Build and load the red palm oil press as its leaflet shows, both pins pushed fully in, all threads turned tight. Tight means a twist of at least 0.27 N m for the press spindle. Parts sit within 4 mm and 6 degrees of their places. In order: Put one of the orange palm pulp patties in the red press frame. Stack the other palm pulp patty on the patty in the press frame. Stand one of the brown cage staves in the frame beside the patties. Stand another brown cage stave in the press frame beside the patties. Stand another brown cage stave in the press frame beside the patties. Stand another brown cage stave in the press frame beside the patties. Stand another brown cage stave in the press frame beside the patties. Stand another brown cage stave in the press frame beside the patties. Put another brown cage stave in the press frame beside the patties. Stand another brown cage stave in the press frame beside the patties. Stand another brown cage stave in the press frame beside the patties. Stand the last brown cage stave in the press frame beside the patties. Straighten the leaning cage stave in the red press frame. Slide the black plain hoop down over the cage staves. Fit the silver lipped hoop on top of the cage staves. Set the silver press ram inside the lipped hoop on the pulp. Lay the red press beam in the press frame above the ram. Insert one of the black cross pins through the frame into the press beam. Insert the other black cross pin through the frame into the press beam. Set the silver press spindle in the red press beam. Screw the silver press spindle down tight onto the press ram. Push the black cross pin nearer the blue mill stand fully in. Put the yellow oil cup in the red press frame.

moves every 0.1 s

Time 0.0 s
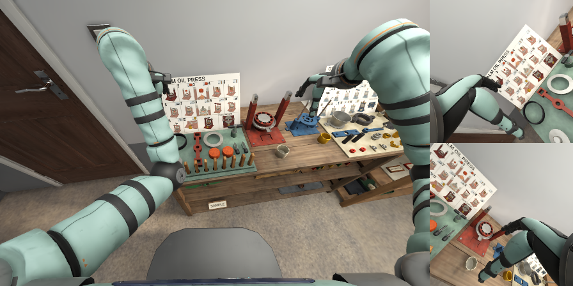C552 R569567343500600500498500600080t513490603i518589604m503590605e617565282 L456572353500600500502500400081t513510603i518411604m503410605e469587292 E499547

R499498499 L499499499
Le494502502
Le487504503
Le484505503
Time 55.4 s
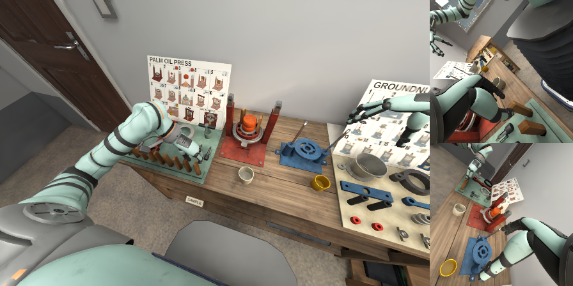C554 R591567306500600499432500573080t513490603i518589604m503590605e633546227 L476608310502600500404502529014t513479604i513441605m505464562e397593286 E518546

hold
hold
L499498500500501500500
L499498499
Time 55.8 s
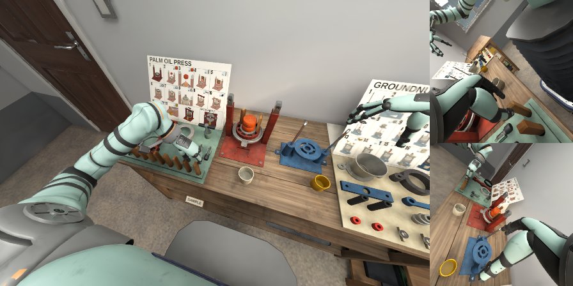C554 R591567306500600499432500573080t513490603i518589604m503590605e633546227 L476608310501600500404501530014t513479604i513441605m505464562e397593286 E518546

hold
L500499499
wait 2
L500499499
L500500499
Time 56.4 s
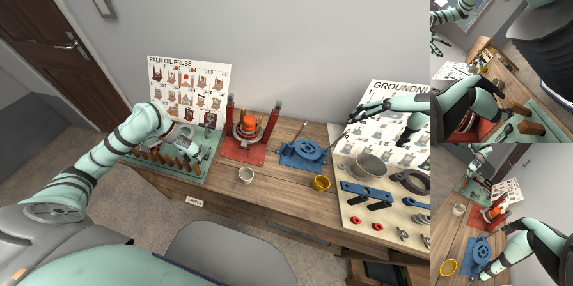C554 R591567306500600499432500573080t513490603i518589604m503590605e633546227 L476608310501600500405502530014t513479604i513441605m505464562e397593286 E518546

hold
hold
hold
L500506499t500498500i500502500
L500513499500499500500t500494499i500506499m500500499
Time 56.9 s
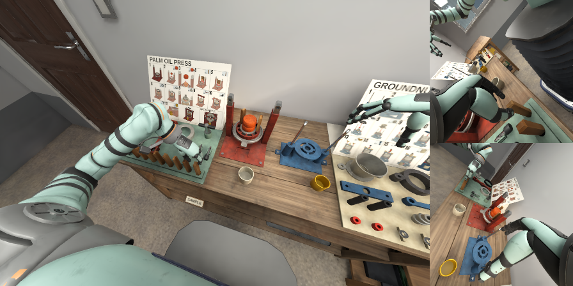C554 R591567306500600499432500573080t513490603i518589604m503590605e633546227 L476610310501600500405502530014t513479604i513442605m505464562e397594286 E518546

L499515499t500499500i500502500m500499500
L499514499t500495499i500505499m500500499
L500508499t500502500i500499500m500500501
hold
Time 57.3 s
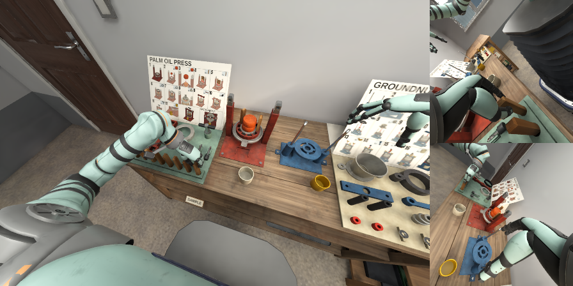C554 R591567306500600499432500573080t513490603i518589604m503590605e633546227 L477616310502600499404502529008t513475604i513446605m505463562e398597282 E518546

hold
Lt500499501i500501501
Lt500496500i500503500
Lt500496500i500504500
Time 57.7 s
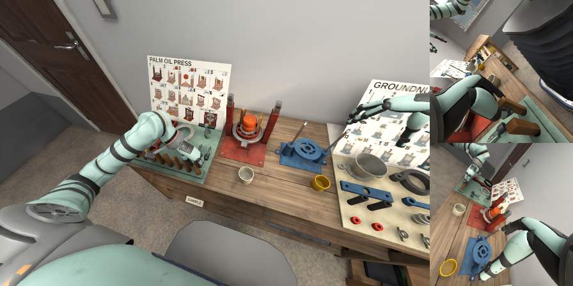C554 R591567306500600499432500573080t513490603i518589604m503590605e633546227 L477616310501600499404502529008t513475604i513446605m505463563e398597282 E518546

Lt500495500i500506500
L499499499t500496500
Lt500496500i501505500
Lt500499500i501502500
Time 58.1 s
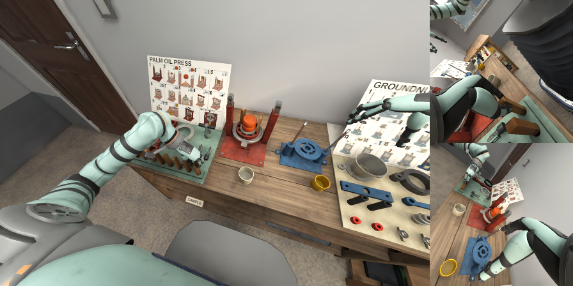C554 R591567306500600499432500573080t513490603i518589604m503590605e633546227 L476616310501600499404502529003t513472605i513450606m505463563e398597282 E518546

Lt500497499i501506498m500500499
Lt500492497i501509496m500500497
Lt501491497i501510496
L500497499t501490497m500500497
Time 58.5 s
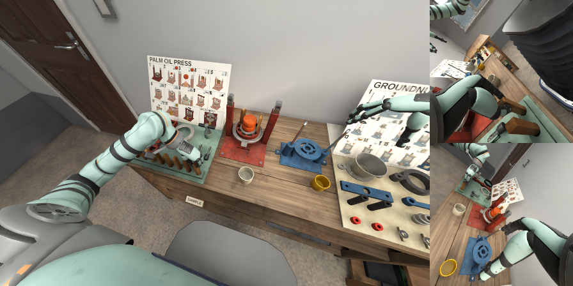C554 R591567306500600499432500573080t513490603i518589604m503590605e633546227 L476616310501600499404502529002t513472604i513452605m505463560e398597282 E518546

L500487499m500500497e501496506
L501477500e500490513
L505472504500497500500m500500497e502486519
L512471510500494500500
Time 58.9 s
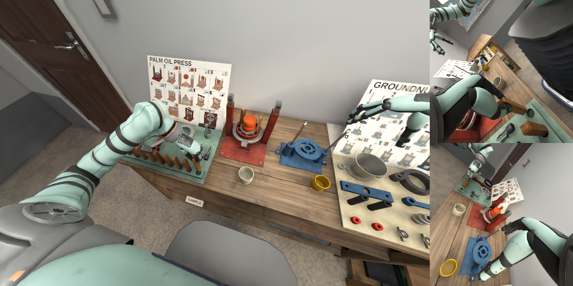C554 R591567306500600499432500573080t513490603i518589604m503590605e633546227 L478606312501600500404501526002t513472604i513452605m505463557e398593287 E518546

L522472518500492500500
L530473525500490499500m500500498
L534475528500490499500e533489533
L536477530500491500500e537490531
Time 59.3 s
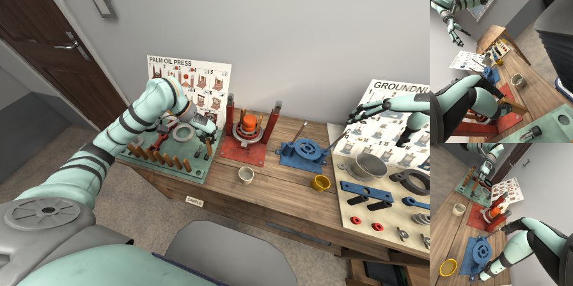C554 R591567306500600499432500573080t513490603i518589604m503590605e633546227 L492595324501600499401501512002t513472604i513452605m505463555e408586302 E518546

L537479530501491499500i501508498m500500498
L537480530501490499500
L536480530501490499500
L536481530501491499500
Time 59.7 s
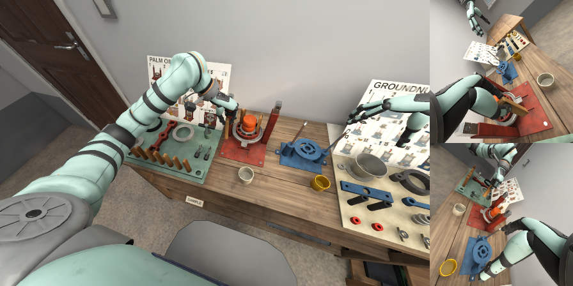C554 R591567306500600499432500573080t513490603i518589604m503590605e633546226 L508587338501600499400501498002t513471604i513451606m506463554e424579314 E518546

L537482530501491499500e542487516
L537482530501491500500e543486513
L537482530501490500500e543483510
L538484529502490499500
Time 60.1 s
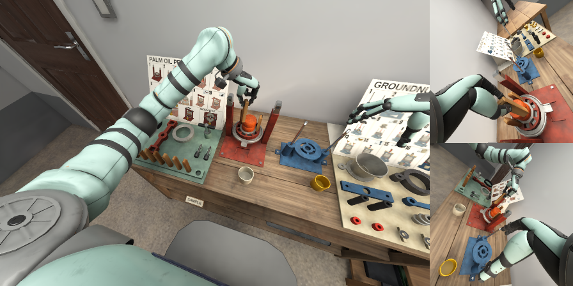C554 R590567306500600499432500573080t513490603i518589604m503590605e632546226 L525579352501600499401501484002t513471604i513451606m506463553e442571320 E518546

L537488528502490499500
L535493526502489499500
L527503517502491499500
L517513509502493500500
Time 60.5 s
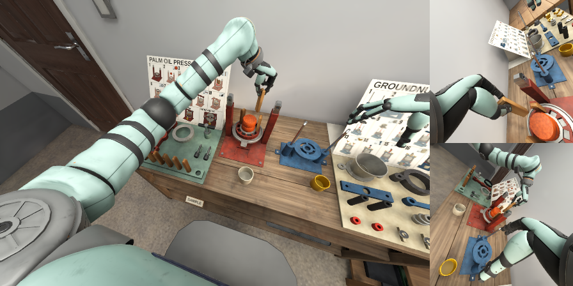C554 R590567306500600499432500573080t513490603i518589604m503590605e632546226 L539579362501600500404501471002t513471604i513451606m506463553e458564321 E518546

L508525504501495500500
L501534500
L498534498
L498528497
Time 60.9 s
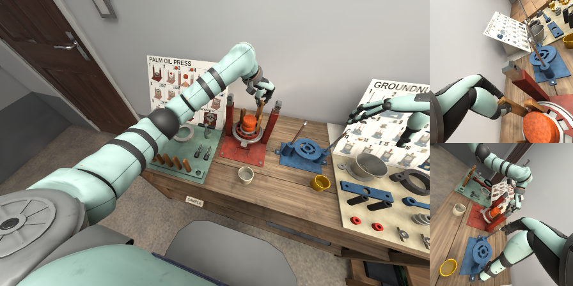C554 R590567306500600499432500573080t513490603i518589604m503590605e632546226 L540593362501600500405501468002t513471604i513451606m506463553e459571319 E518546

L499515498
L499503498
hold
hold
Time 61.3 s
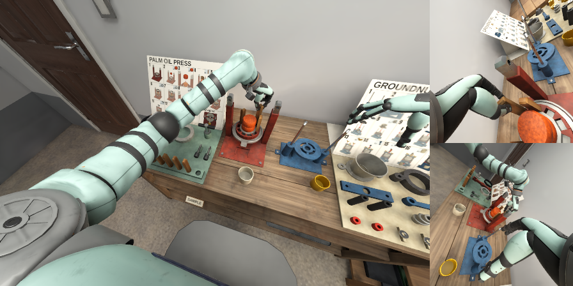C554 R590567306500600499432500573080t513490603i518589604m503590605e632546226 L540595362501600500405501468002t513471604i513451606m506463553e459574318 E518546

Lt502491497m500499499
hold
hold
hold
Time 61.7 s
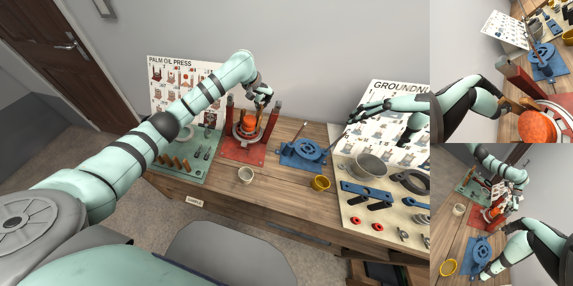C554 R590567306500600499432500573080t513490603i518589604m503590605e632546226 L540595362501600500405501468002t514471604i513451606m506462553e459574318 E518546

hold
L498498499
hold
L498498499
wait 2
L499501497501501497500
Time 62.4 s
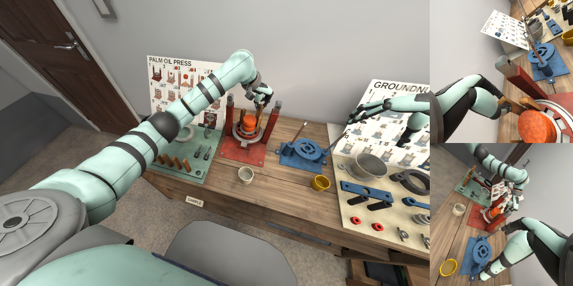C554 R590567306500600499432500573080t513490603i518589604m503590605e632546226 L540595362501600500405501468002t514471604i513451606m506462553e458574318 E518546

L499504495502502494500
L498506496
L498508498i502510497
L499512499
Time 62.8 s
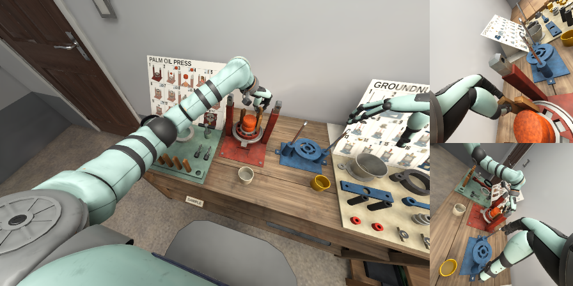C554 R590567306500600499432500573080t513490603i518589604m503590605e633546226 L540599361506600502405507469002t514471604i513451606m506462553e456578317 E518546

L499513499
L499508499
hold
hold
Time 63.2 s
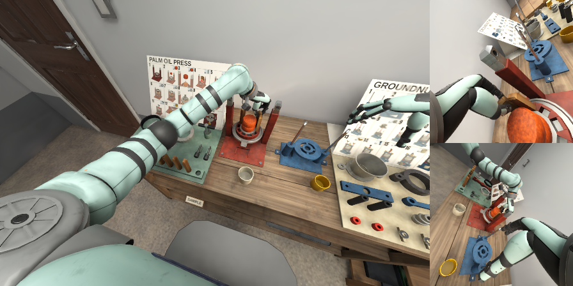C554 R590567306500600499432500573080t513490603i518589604m503590605e632546226 L540603361506600502405507469002t514471604i514451606m506462553e456580316 E518546

hold
Lt500496499i500505498
Lt500499500i500501500
Lt500501500i500499500
Lt500501500i500498500
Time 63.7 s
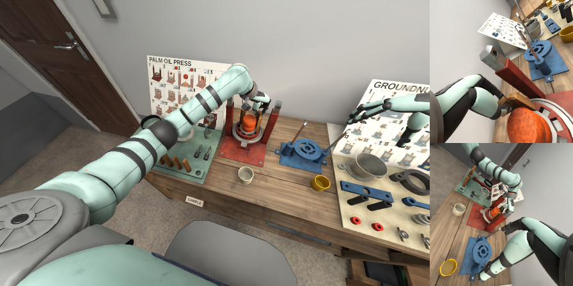C554 R590567306500600499432500573080t513490603i518589604m503590605e632546226 L540603361506600502405507469004t514472604i514450606m506462553e456580316 E518546

Lt500502500i500498500
Lt500503500i500497500
Lt500506500i500494500m500501504
Lt500504500m500501503
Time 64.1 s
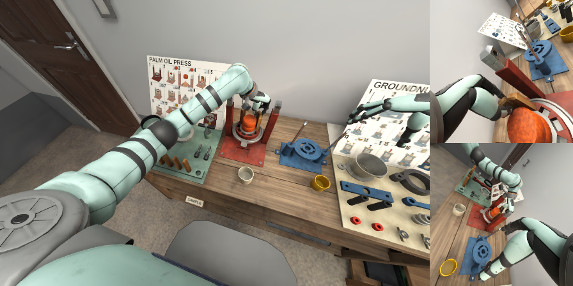C554 R590567306500600499432500573080t513490603i518589604m503590605e632546226 L540603361506600502405507469008t513475604i514447606m506462553e456580316 E518546

Li499497499m500501507
hold
L498491499t499500500m500500505
L497479499m500501503
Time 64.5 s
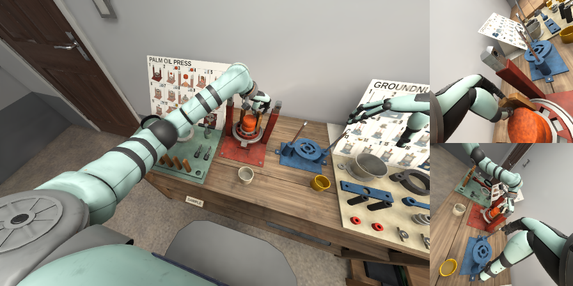C554 R590567306500600499432500573080t513490603i518589604m503590605e632546226 L540601361506600502405507469012t513478604i513444605m506463560e456579316 E518546

L494473497500501500500t500502500i500498500m500500502
L490474494500504500500
L481482489500507500500
L470490482500509500500m500500501
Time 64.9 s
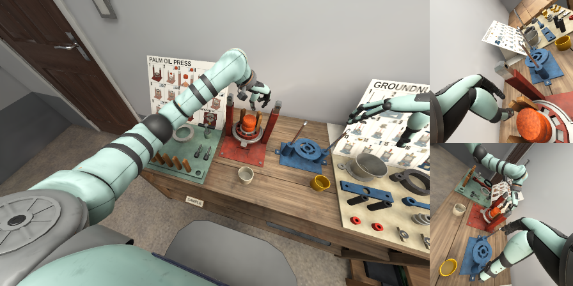C554 R590567306500600499432500573080t513490603i518589604m503590605e632546226 L535592358506600502403507475014t513479604i513442605m506464562e451576318 E518546

L461498477499510501500
L456504474499510501500
L455507472499510501500e461515490
L456509472499510502500e462514487
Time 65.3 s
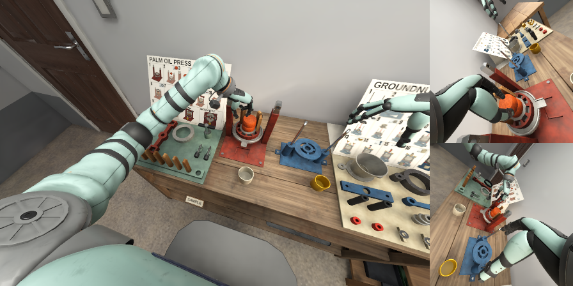C554 R590567306500600499432500573080t513490603i518589604m503590605e633546226 L518593347506600502401506489014t513480604i513442605m506464562e434582315 E518546

L456510473499510502500
L456510472499510501500
L456511472499510501500
L456511473498510502500
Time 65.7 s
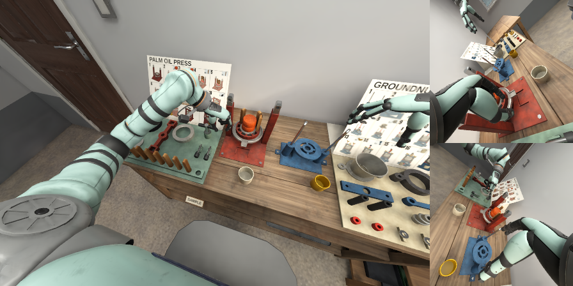C554 R591567306500600499432500573080t513490603i518589604m503590605e633546226 L501597336505600502400505502014t513480604i513442605m506464563e415586307 E518546

L456511472498510502500e464504476
L456511472499510501500e465505472
L456512473499510501500e465501471
L457513472499510502500e466499469
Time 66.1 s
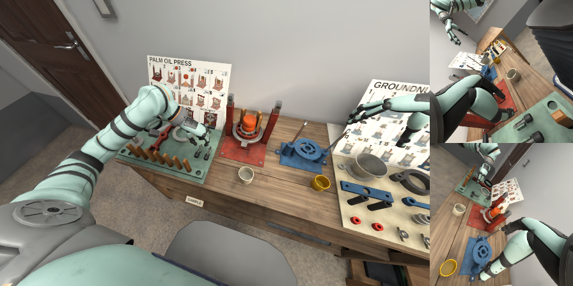C554 R591567306500600499432500573080t513490603i518589604m503590605e633546226 L480603323503600501402503519014t513480604i513442605m506464563e399587294 E518546

L462511475499509502500e472498471
L470509480499507501500
L480507486499504501500
L491503493499502501500
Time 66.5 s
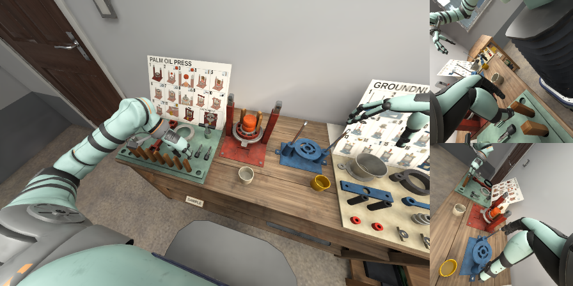C554 R591567306500600499432500573080t513490603i518589604m503590605e633546227 L467608314502600500404502528014t513480604i513442605m506464563e389587282 E518546

hold
L500499500
hold
hold
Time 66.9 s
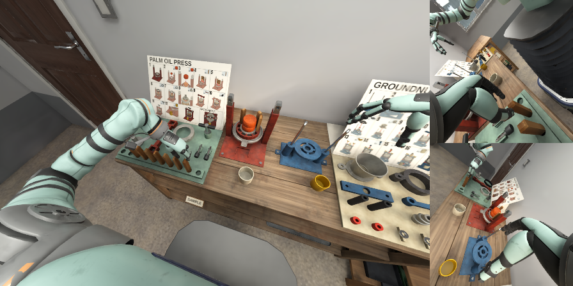C554 R591567306500600499432500573080t513490603i518589604m503590605e633546227 L466608314501600499404502529014t513480604i513442605m506464563e389586282 E518546

hold
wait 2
L501499499
hold
hold
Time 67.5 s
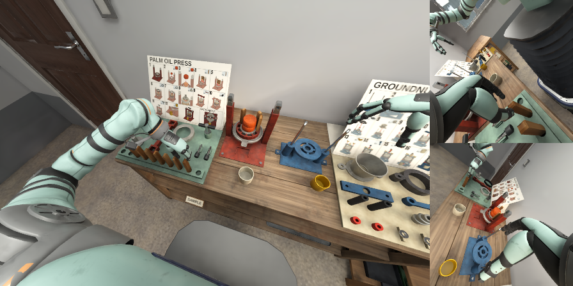C554 R591567306500600499432500573080t513490603i518589604m503590605e633546227 L467608313501600499404502529014t513480604i513442605m506464563e389586282 E518546

L499499499
hold
L500503499t500499500i500501500
L500511499t500494499i501505499m500500499
L500516499t500499500i500501500m499500500
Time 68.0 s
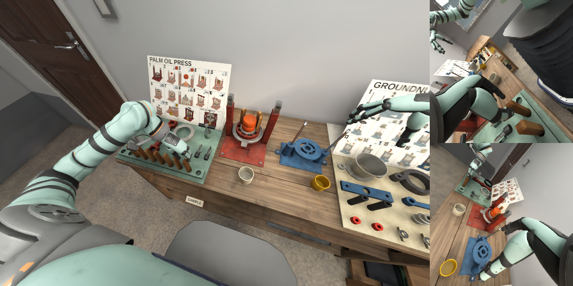C554 R591567306500600499432500573080t513490603i518589604m503590605e633546227 L466611313501600499404502529012t513478604i513443605m506464562e389588281 E518546

L500516499t500495499i500504499m500500499
L499512498t499500501i499500501m500500501
L500505498t500497501i500503501
L500500499i500503501
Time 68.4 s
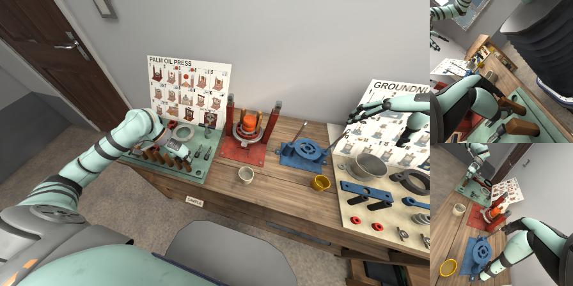C554 R591567306500600499432500573080t513490603i518589604m503590605e633546227 L467616313502600499404502529009t513476605i513445606m505464562e390591279 E518546

Lt500495500i500506500
Lt500494500i501507500
Lt500494500i501507500
Lt500498499i501503499
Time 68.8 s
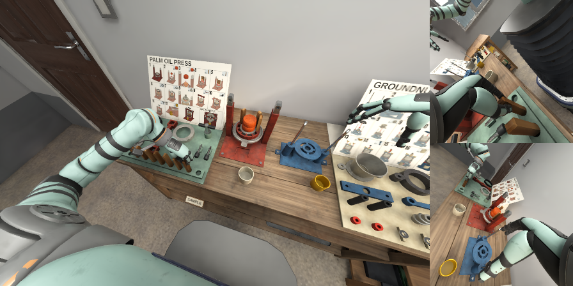C554 R591567306500600499432500573080t513490603i518589604m503590605e633546227 L467616313502600499404502529002t513472605i513450606m505464563e390591279 E518546

Lt500495498i501506497m500500499
Lt501490496i502510496m500500497
Li501510496
L500492499m500500497
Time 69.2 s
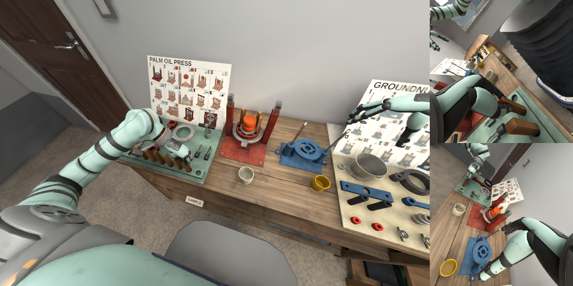C554 R591567306500600499432500573080t513490603i518589604m503590605e633546227 L467616313501600499404502529001t513471604i514451605m506464561e390591279 E518546

L500481499m500500497e499492508
L504473502500497500500t501490497e500489513
L510471507500491500500m500500497e503488518
L520471514500486499500
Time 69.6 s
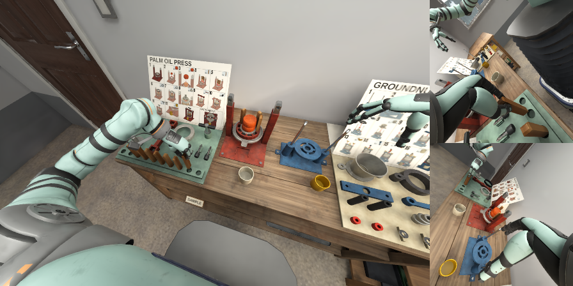C554 R591567306500600499432500573080t513490603i518589604m503590605e633546227 L469606315501600500403501523001t513471604i513452605m506464558e390586284 E518546

L530472522500483499500
L536474526500481500500m500500497
L539476527500481500500e531492535
L540478528501481499500e536494532
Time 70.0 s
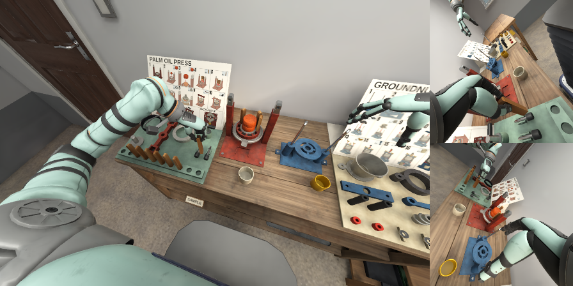C554 R591567306500600499432500573080t513490603i518589604m503590605e633546227 L484595326501600499400501496001t513471604i513452605m506463555e400581300 E518546

L540479528501482499500e537492530
L540480528501482499500m500499499e539490529
L540481528501482499500e540489526
L541481529501482499500e542487523
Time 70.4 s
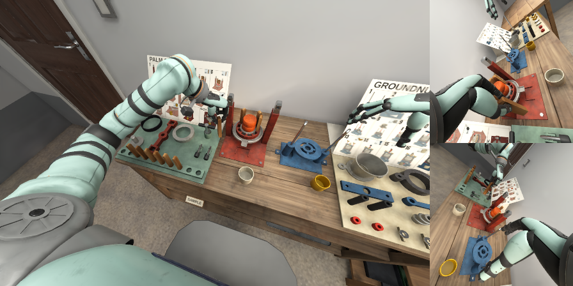C554 R591567306500600499432500573080t513490603i518589604m503590605e633546226 L502587339501600499405501468002t513471604i513452605m506463553e417576313 E518546

L541481529502482499500e544485520
L540481528502481500500e545484517
L540482529501481500500
L540486530501481499500
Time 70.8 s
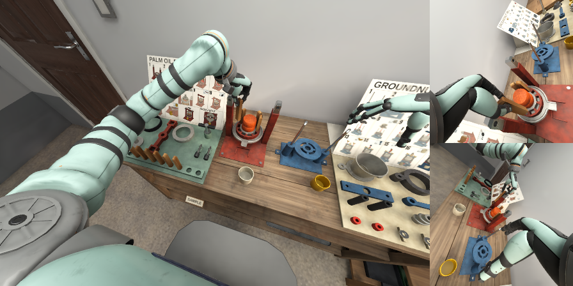C554 R590567306500600499432500573080t513490603i518589604m503590605e633546226 L520579353501600500418500443002t513471604i513452605m506462553e437567321 E518546

L539490531502480499500
L533498528502480499500
L523507521502483500500
L513519512502488500500
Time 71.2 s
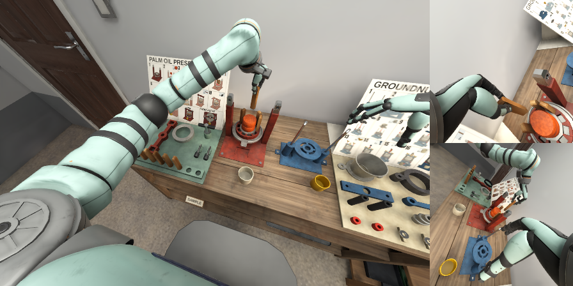C554 R590567306500600499432500573080t513490603i518589604m503590605e632546226 L534578366501600500437501422002t513471604i513452605m506462553e454562323 E518546

L505530504501493499500
L500535499
L499532498
L499522498501500500500
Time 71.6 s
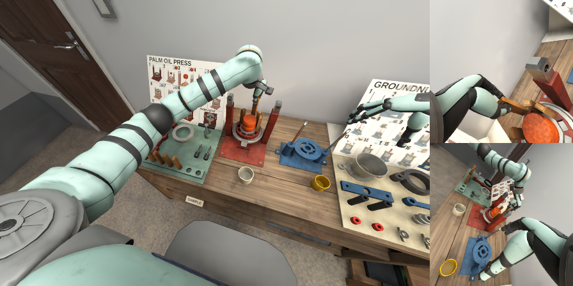C554 R590567306500600499432500573080t513490603i518589604m503590605e632546226 L536593367501600501442501418002t513471604i513452605m506462553e455569320 E518546

L499509498
hold
hold
hold
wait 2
